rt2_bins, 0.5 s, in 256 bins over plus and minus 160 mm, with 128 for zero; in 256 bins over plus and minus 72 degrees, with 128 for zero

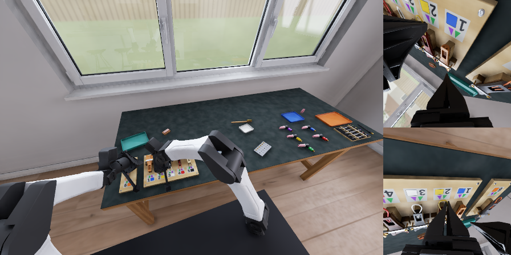R 411 38 42, 37 26 -89, -2 96 27, 2. L 478 119 74, 67 -43 -60, -8 76 -64, 0. Camera 32 -25 710, 69 -22 -69, -30 -95 0

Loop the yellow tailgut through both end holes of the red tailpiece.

0 129 123 127 129 128 128 250 128 128 128 128 128 128 255
